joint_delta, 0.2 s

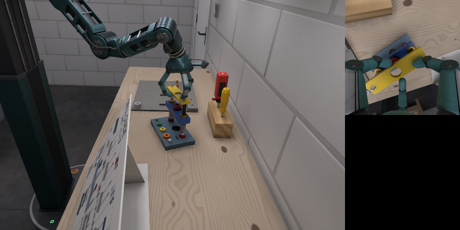R joints 29 40 75 31 -97 110, 572 -234 173, 4 -19 -98, -69 -72 11, 51, tips 0 -34 140, 28 16 139, -30 17 140. Torso joints 791. Base. Camera 499 -1008 547, 6 86 -51, 100 -4 4

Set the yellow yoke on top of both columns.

R501502493500503498503t500500500i504503503m500500500 B500500500
